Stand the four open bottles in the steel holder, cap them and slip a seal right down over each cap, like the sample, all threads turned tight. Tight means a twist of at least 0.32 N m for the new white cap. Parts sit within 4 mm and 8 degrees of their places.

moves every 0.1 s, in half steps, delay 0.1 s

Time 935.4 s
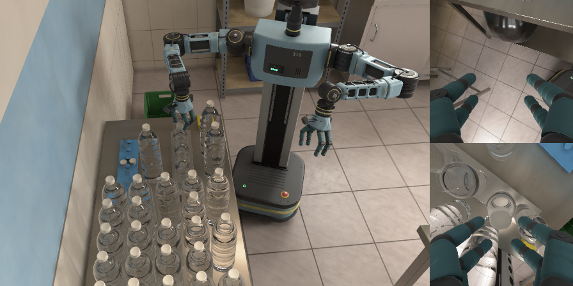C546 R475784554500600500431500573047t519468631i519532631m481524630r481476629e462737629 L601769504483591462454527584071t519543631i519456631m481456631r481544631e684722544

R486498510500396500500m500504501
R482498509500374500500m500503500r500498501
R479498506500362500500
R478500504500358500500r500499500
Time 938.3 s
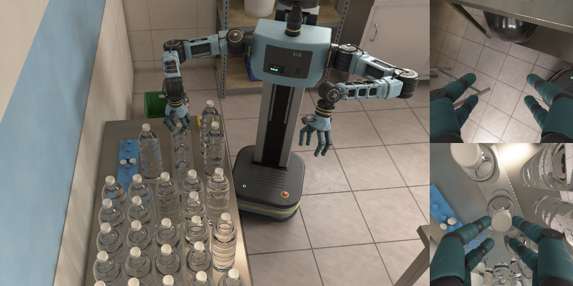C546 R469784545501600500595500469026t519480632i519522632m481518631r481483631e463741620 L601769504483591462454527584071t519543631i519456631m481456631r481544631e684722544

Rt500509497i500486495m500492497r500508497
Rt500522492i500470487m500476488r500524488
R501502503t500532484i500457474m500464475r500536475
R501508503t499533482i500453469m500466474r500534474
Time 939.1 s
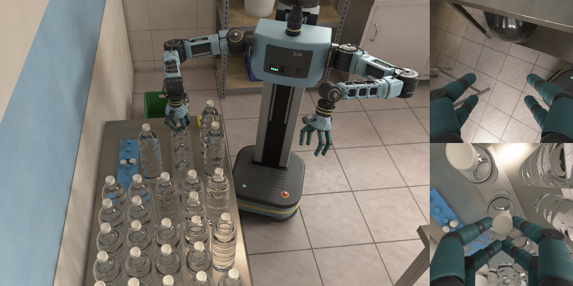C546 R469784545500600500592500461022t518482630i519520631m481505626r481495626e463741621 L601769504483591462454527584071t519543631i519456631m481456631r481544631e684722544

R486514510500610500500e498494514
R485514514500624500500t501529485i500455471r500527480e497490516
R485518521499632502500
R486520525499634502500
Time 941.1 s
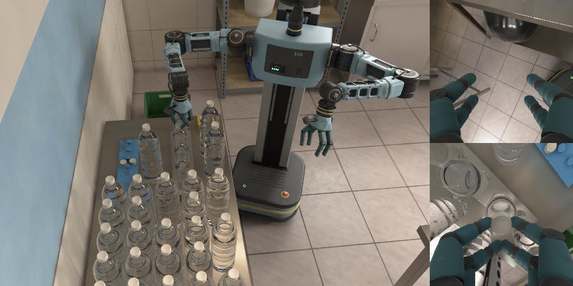C546 R473785554499600498426501567022t518481629i519519630m481505626r481495626e462737631 L602769504483591462454527584071t519543631i519456631m481456631r481544631e684722544

R495524503505516497500
hold
hold
hold
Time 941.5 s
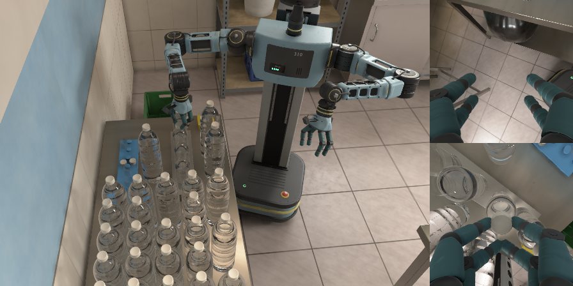C546 R473785553498600498433501574022t518482629i519519630m481505626r481495626e462738630 L602769504483591462454527584071t519543631i519456631m481456631r481544631e684722544

R502508501505502497500t500517494i500474489m500484491r500516491
R508492496505500497500t499500500i500499500m500501500r500501500
R508490496t500498500i500502500m500502500r500498500
R505492497t501496500i500504500m500504500r500496500
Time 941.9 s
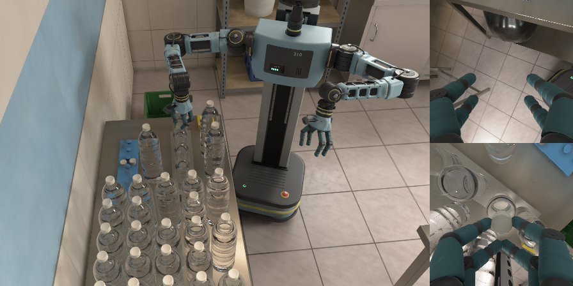C546 R473785553499600499432500574025t517480630i519521631m481507627r481494627e462738629 L601769504483591462454527584071t519543631i519456631m481456631r481544631e684722544

Rt501490501i500510500m500515502r500483502
R505492504t501488501i500511500m500518503r500481503
R505484504t501489501i500506500m500517503r500482503
R501474503t500498500m500512502r500488502
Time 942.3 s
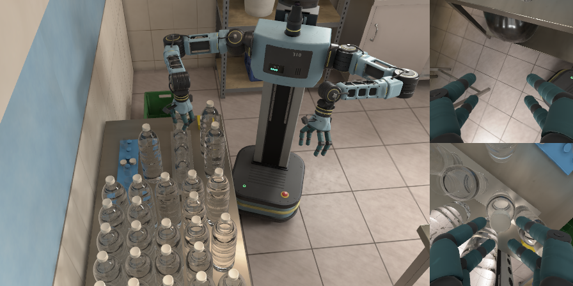C546 R474784553499600500433500574044t518470631i519530631m481520629r481480629e462739628 L601768504483591462454527584071t519543631i519456631m481456631r481544631e684722544

R489454509496500505500t500502500i500499500
R474438523489502513500m500504501r500496501
R445426548478506529500
R421424572470510541500
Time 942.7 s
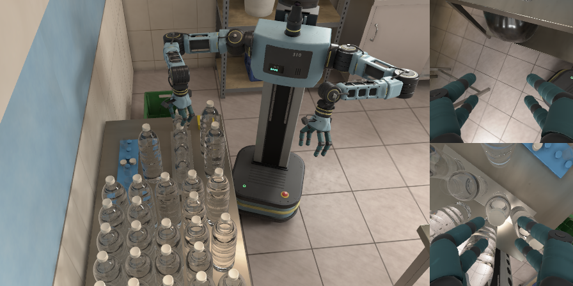C546 R471777554496600497433500574045t518470631i519530631m481528631r481471631e462737629 L601769504483591462454527584071t519543631i519456631m481456631r481544631e684722544

R405424588469512545500m500501500r500499500e532416646
R401422595470512541500m500501500e549426645
R402418597478514531500
R406418598486516519500
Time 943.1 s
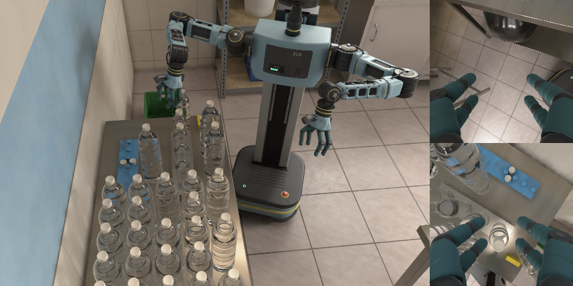C546 R456764567472594481438498579044t518470631i519530631m481530631r481470631e466724651 L601768504483591462454527584071t519543631i519456631m481456631r481544631e684722544

R415426591493522510500
R424438581496528505500
R441454561497528503500
R458470541497522503500
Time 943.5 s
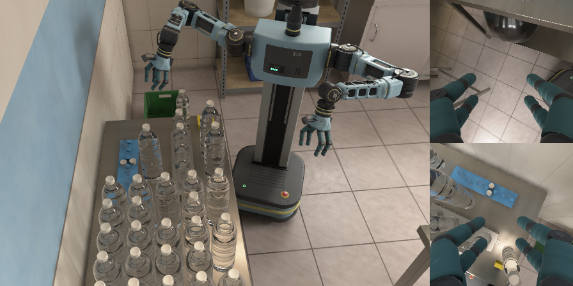C546 R441752581464591480449499586044t518470631i519530631m481530631r481470631e474718666 L601769504483591462454527584071t519543631i519456631m481456631r481544631e684722544

R476484522499514502500
hold
hold
hold
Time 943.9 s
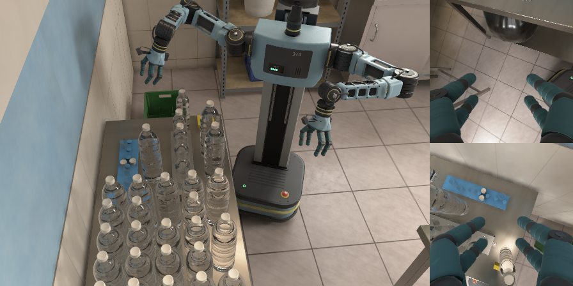C546 R437750585462591482456499590044t518470631i519530631m481530631r481470631e476717667 L601769504483591462454527584071t519543631i519456631m481456631r481544631e684722544

hold
R503498503 B503500504
B513500516
B528501533
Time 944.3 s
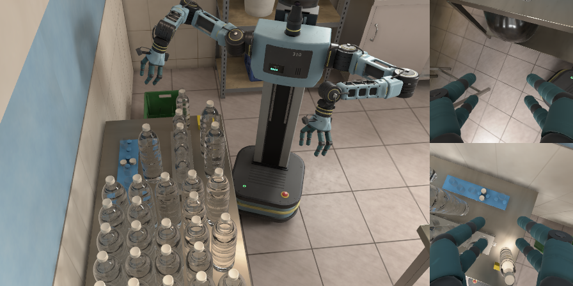C546 R437750584462591482455499589044t518470631i519530631m481530631r481470631e476717667 L602768504483591461453527584071t519543631i519456631m481456631r481544631e684722544

B541502548
B548503558
B550504561
B548503557
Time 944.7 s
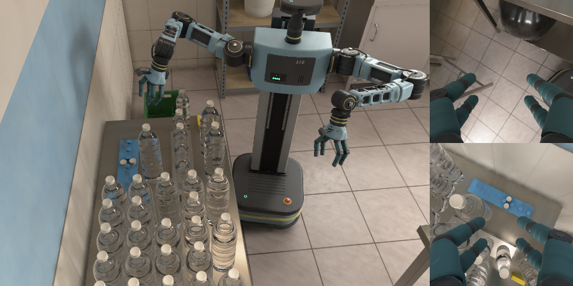C546 R442750545465591477443499582044t518470631i519530631m481530631r481470631e469717637 L616769489489591460442527577071t519543631i519456631m481456631r481544631e692722542

B540502547
B527501533
B512501516
hold
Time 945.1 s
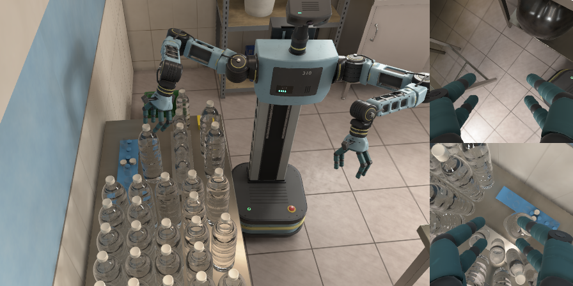C546 R452750512468591473433498575044t518470631i519530631m481530631r481470631e467717604 L632769478494591459433527569071t519543631i519456631m481456631r481544631e701722540

hold
hold
hold
hold
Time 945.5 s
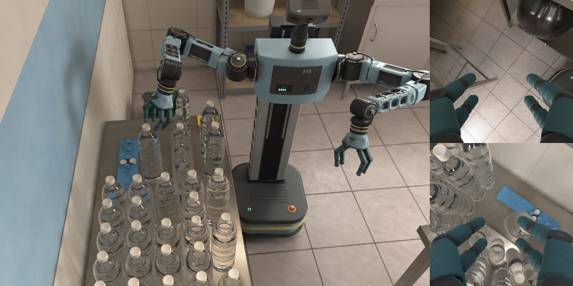C546 R452749514468591472433499575044t518470631i519530631m481530631r481470631e467717603 L631768480494591458433527569071t519543631i519456631m481456631r481544631e701722540

hold
hold
hold
hold
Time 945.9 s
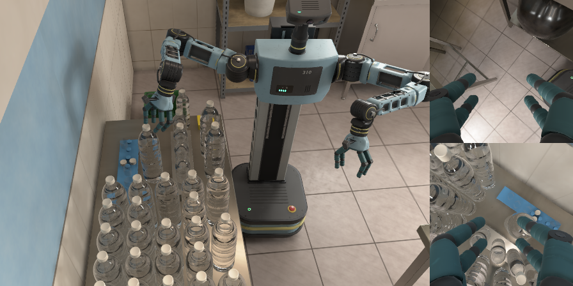C546 R452750513468591473433499574044t518470631i519530631m481530631r481470631e467717603 L632769479494591459433527569071t519543631i519456631m481456631r481544631e701722540

hold
hold
hold
R489498507498506499500t500504500i500496500m500497500r500503500
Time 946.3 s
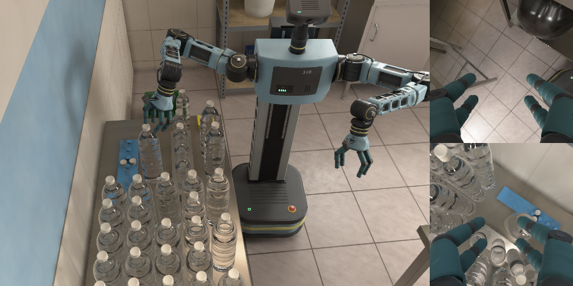C546 R452750513468591473433499574044t518470631i519530631m481530631r481470631e467717602 L632769478494591459433527569071t519543631i519456631m481456631r481544631e701722540

R471500514497512497500t500506499i500491498m500491498r500509498
R437504526495524494500t500503500i500497500m500497500r500503500
R408510540495536490500t500508498i500487497m500486497r500513497
R381514559491546489500t500499501i500502501m500502501r500498501
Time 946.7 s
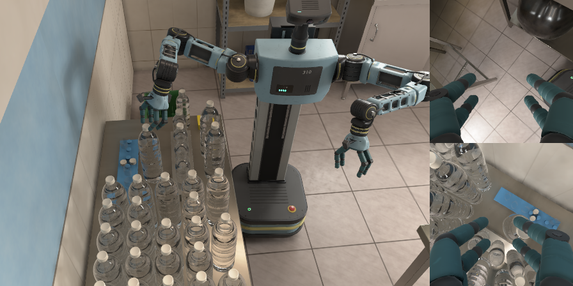C546 R446750515468591474439501579034t518474630i519525630m481525630r481475630e467717604 L632769479494591459433527569071t519543631i519456631m481456631r481544631e701722540

R367522576492550487500
R373546584494550486500
R390574583497546482500
R420606574502538482500
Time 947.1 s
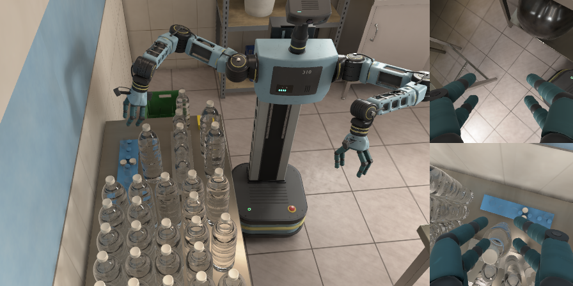C546 R425755526470593479463509592036t518474631i519526631m481526631r481474631e469717608 L632769479494591459433527569071t519543631i519456631m481456631r481544631e701722540

R447628561506528481500
R472640550510520480500
R487644542511516478500
R497644535511514478500e484526476
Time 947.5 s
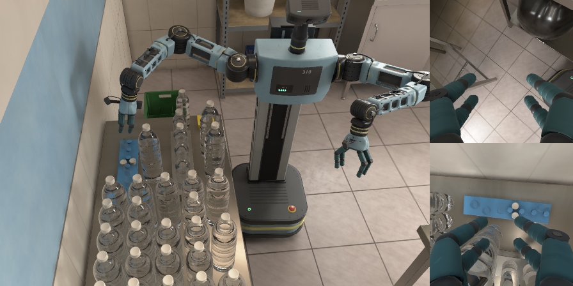C546 R416776536478596486479509597037t518473631i519526631m481526631r481474631e469718609 L632769479494591459433527569071t519543631i519456631m481456631r481544631e701722540

R504644533510510480500e482530471
R508642528512508481500
R511638526512506481500
R514632523512506483500
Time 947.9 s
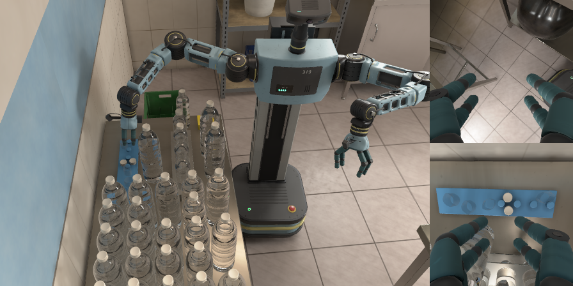C546 R417800540489599493486505599037t518473631i519526631m481526631r481474631e467722604 L632769479494591459433527569071t519543631i519456631m481456631r481544631e701722540

R514622521509506484500
R512596516508504488500
R509568511505502491500
R506536508
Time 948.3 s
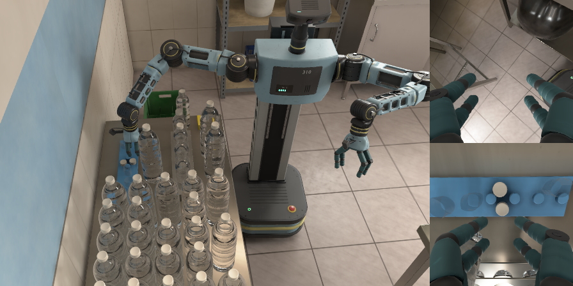C546 R419819543498600499489501599037t518473631i519526631m481526631r481474631e464727596 L631769479494591459433527569071t519543631i519456631m481456631r481544631e701722540

R505516506
hold
R504498501500500500500
R502498501
hold
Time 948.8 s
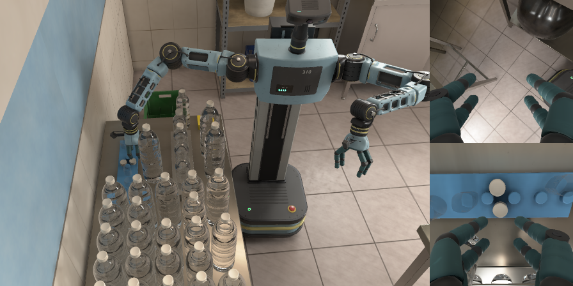C546 R419823544500600500489500599037t518473631i519526631m481526631r481474631e463728594 L632769479494591459433527569071t519543631i519456631m481456631r481544631e701722540

hold
R501508503500496500500
R501520503500494500500
R500534500500492500500
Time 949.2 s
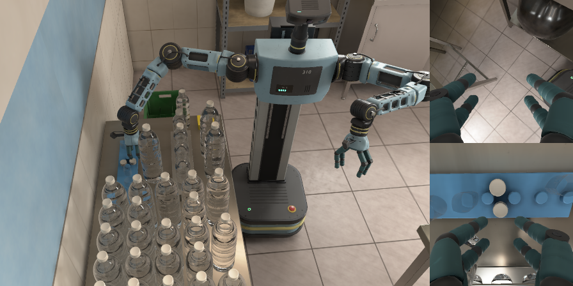C546 R419823544500600500489500599037t518473631i519526631m481526631r481474631e463728594 L632769479494591459433527569071t519543631i519456631m481456631r481544631e701722540

R500544500500492500500
R500546500
R501546503
R501538503
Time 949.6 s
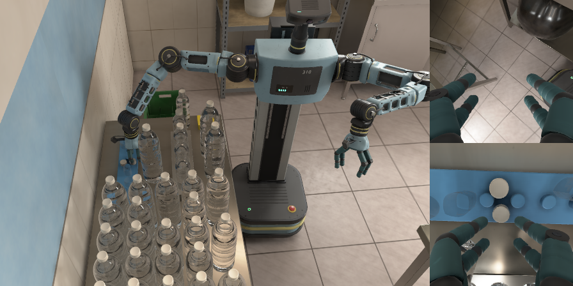C546 R419830544500600500485500599037t518473631i519526631m481526631r481474631e462731590 L632769479494591459433527569071t519543631i519456631m481456631r481544631e701722540

R501532503
R501520503
hold
hold
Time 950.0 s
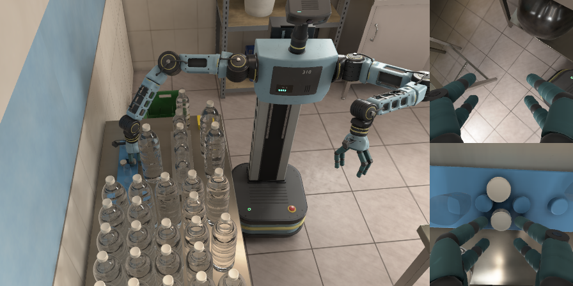C546 R419835544500600500484500599037t518473631i519526631m481526631r481474631e462732586 L632769479494591459433527569071t519543631i519456631m481456631r481544631e701722540

hold
R502498501
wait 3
R502498501
hold
hold
R502498501t500512500i500488500m500488500r500512500
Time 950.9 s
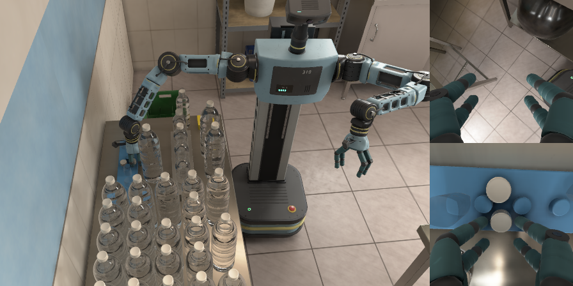C546 R419836544500600500484500599037t518473631i519526631m481526631r481474631e462733586 L632769479494591459433527569071t519543631i519456631m481456631r481544631e701722540

hold
Rt500507500i500494500m500494500r500506500
Rt500507496i500488495m500490496r500509496
Rt500516492i500472487m500478489r500521489
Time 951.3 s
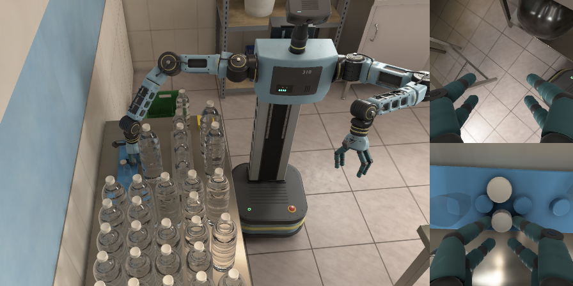C546 R419836544500600500484500599026t518480632i519522632m481517631r481483631e462733586 L632769479494591459433527569071t519543631i519456631m481456631r481544631e701722540

Rt500524488i500462478m500468481r500532481
R502490501t500525488i500462478m500473483r500527483
R502474501t500527487i500460476m500478485r500523485
R503446503500494500500
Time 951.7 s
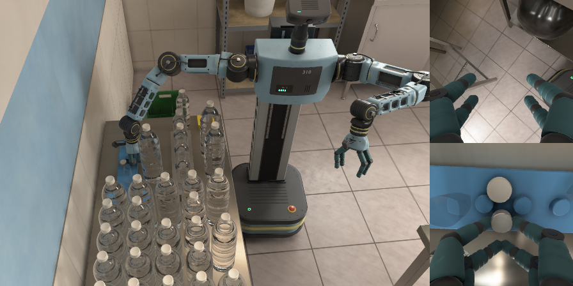C546 R419835544500600500484500599023t518481630i519520631m481505626r481495625e462733586 L631769479494591459433527569071t519543631i519456631m481456631r481544631e701722540

R503410505500484500500e509478557
R504376508499456502500
R503348511496420505500
R503334518498386508500
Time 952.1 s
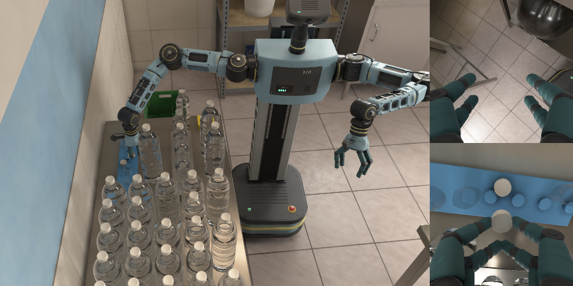C546 R420821544499600500471500596023t518481630i519520631m481505626r481495625e463729593 L631769479494591459433527569071t519543631i519456631m481456631r481544631e701722540

R502326520500368508500
R504326520501360509500
R507328519503358511500
R512336516505356512500e524480543
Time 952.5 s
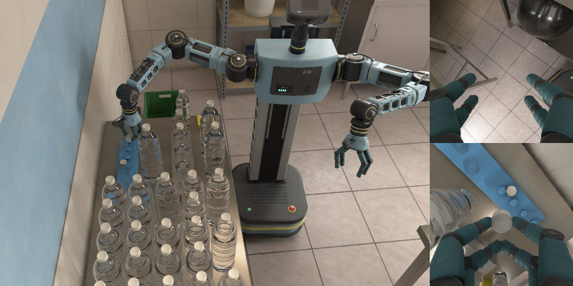C546 R420794547495600497416497554023t518481630i519520631m481505626r481495625e467723606 L632769479494591459433527569071t519543631i519456631m481456631r481544631e701722540

R519344512507356513500e519488533
R532358506508356513500
R545374497510356514500
R562396488510356516500
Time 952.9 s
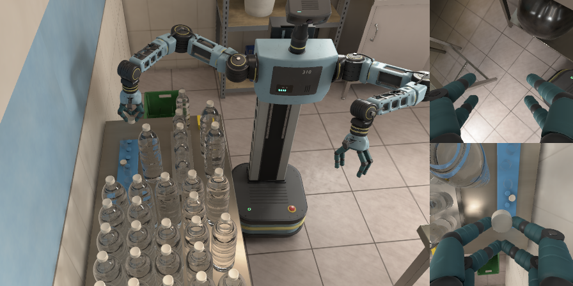C546 R423769548490599495403489477023t518481630i519520631m481505626r481495625e471720613 L632769479494591459433527569071t519543631i519456631m481456631r481544631e701722540

R579416476512358516500
R601444465514358517500
R622472452515358517500
R636500442518358516500
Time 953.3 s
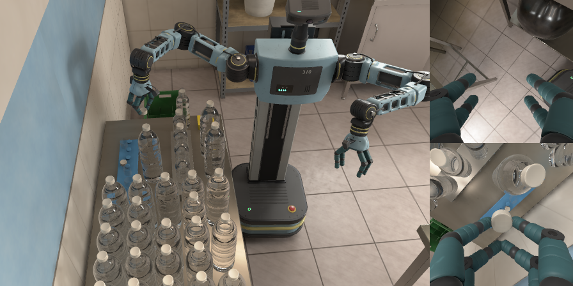C546 R435756544485599492450486415023t518481630i519520631m481505626r481495625e473718616 L632769479494591459433527569071t519543631i519456631m481456631r481544631e701722540

R639522432521358513500e481516475
R630542427523358507500
R616558423525358501500
R595572423525360493500t500526488i500459475
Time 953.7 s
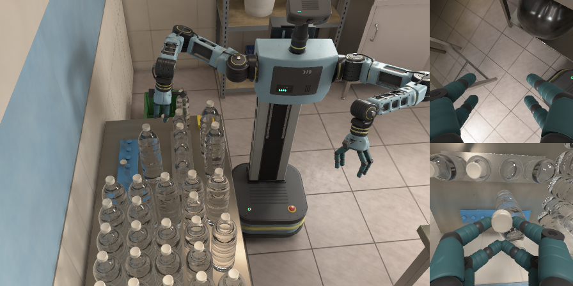C546 R456760533484598492526496403023t518481630i519520631m481505626r481495625e472720614 L632769479494591459433527569071t519543631i519456631m481456631r481544631e701722540

R576582423523364486500
R553578433521382481500
R535564450514410481500
R518542468509442486500
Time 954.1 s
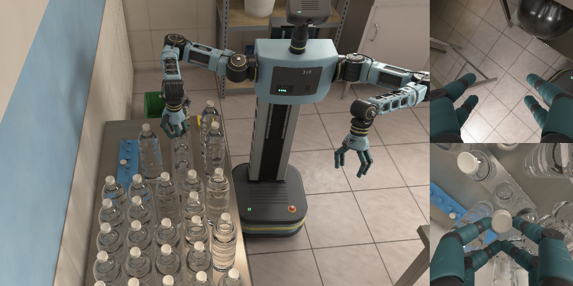C546 R468772521495600498584503445023t518481630i519520631m481505626r481495625e465722600 L632769479494591459433527569071t519543631i519456631m481456631r481544631e701722540

R511522485502468492500
hold
hold
R501498503
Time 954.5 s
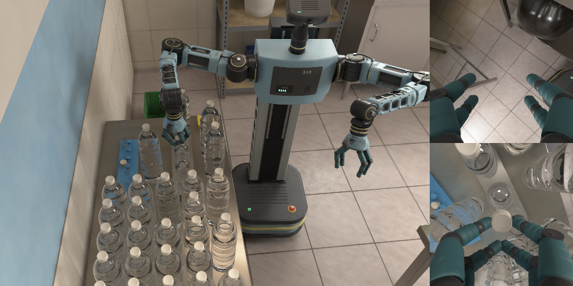C546 R470777518500600500593500463023t518481630i519520631m481505626r481495625e464724594 L632769479494591459433527569071t519543631i519456631m481456631r481544631e701722540

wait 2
R502500507
R503504511
R507508519
R509510526
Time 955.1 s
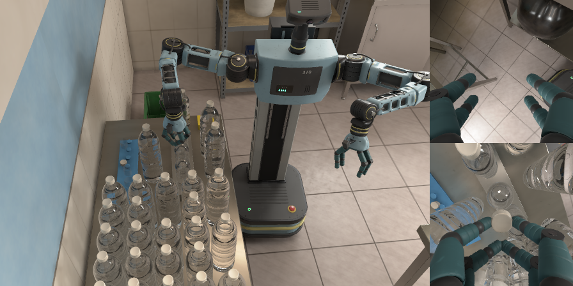C546 R470777518500600500593500463023t518481630i519520631m481505626r481495625e464724595 L632769479494591459433527569071t519543631i519456631m481456631r481544631e701722540

R510512528
R508512528
R507512519
R505512512502498501500
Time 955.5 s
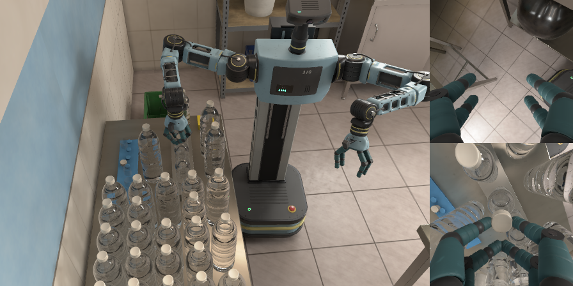C546 R471779522500600499593500463023t518481630i519520631m481505626r481495625e465722599 L632769479494591459433527569071t519543631i519456631m481456631r481544631e701722540

R505510506501482503500e499506497
R508508502499458502500e498510499
R513506500500426500500
R519504500500398500500
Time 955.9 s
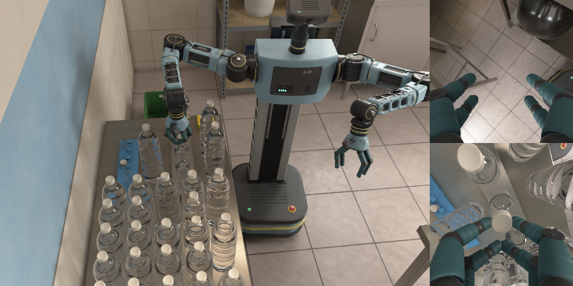C546 R471781523500600500594501467023t518481630i519520631m481505626r481495625e465723600 L632769479494591459433527569071t519543631i519456631m481456631r481544631e701722540

R522504503500376500500
R523502507500364500500
R524504512500360500500
R520504517500358500500e503502509
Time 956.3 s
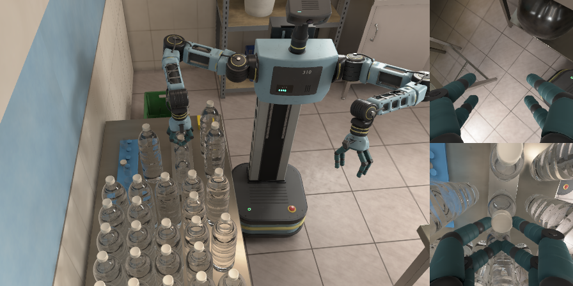C546 R475782523500600500595500532023t518481630i519520631m481505626r481495625e465723599 L632769479494591459433527569071t519543631i519456631m481456631r481544631e701722540

R517504518500360500500e503504516
R512504521500366500500e504508514
R509506519500384500500
R505506516500408500500
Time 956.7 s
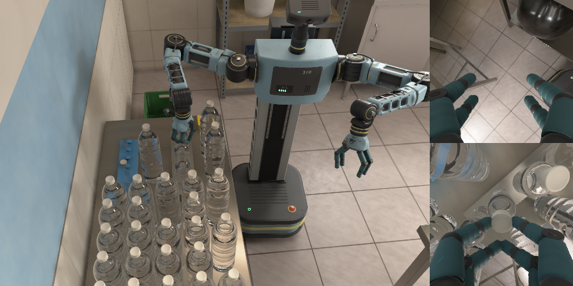C546 R477783526500600500545500589022t518481630i519520631m481505626r481495625e466724601 L632769479494591459433527569071t519543631i519456631m481456631r481544631e701722540

R505506512500440500500
hold
Rt500525489i500459474
hold
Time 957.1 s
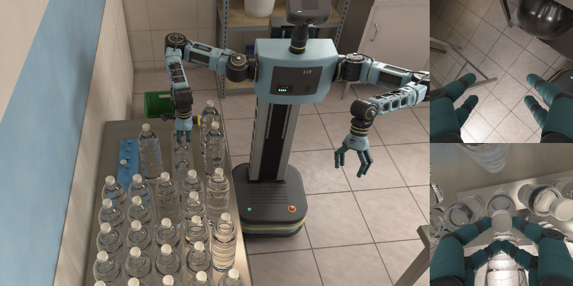C546 R478784528500600500505500600022t518481630i519520631m481505626r481495625e466724603 L632769479494591459433527569071t519543631i519456631m481456631r481544631e701721540

hold
hold
hold
hold
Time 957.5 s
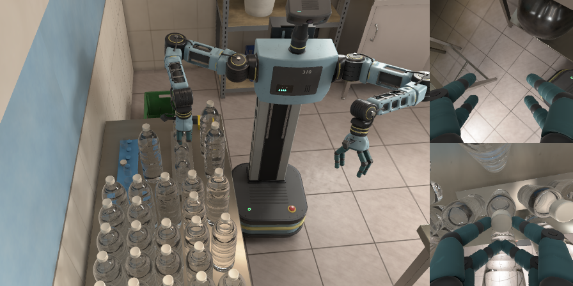C546 R478784528500600500504500600023t518481630i519520631m481505626r481495625e466724603 L632769479494591459433527569071t519543631i519456631m481456631r481544631e701722540

hold
R501496504
hold
hold
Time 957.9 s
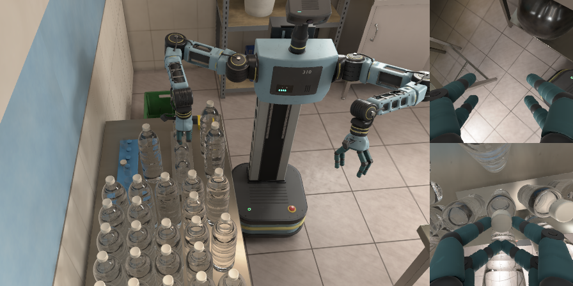C546 R478784528500600500504500600023t518481630i519520631m481505626r481495625e466724603 L632769479494591459433527569071t519543631i519456631m481456631r481544631e701721540

R501498503
hold
hold
R502502501t500529486i500456469m500474481r500526481
